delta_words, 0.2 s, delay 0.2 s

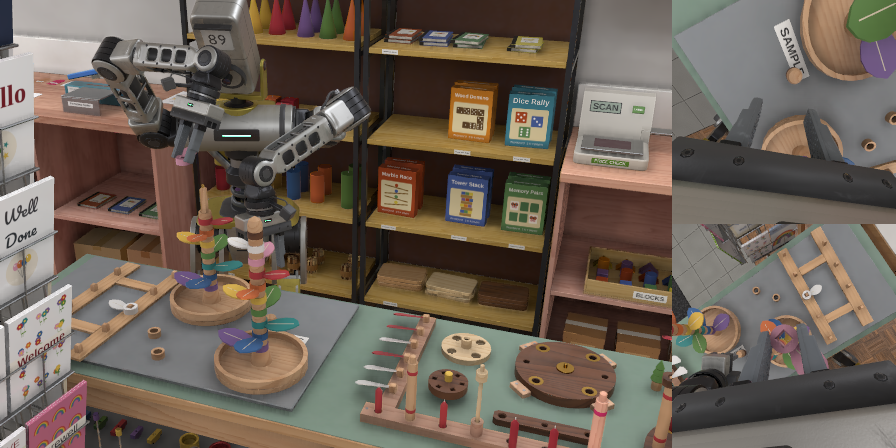R -327 562 1559, -31 88 -36, -76 0 65, 30. L -147 784 1478, 8 99 -12, -84 0 -55, 50. Base. Camera 1800, 0 42 91, 100 0 0

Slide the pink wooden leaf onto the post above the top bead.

R right 56 down 29 away 8 cw 10 close 10 L right 4 down 62 near 32 tipaway 5 ccw 14 tipleft 4 B500500500
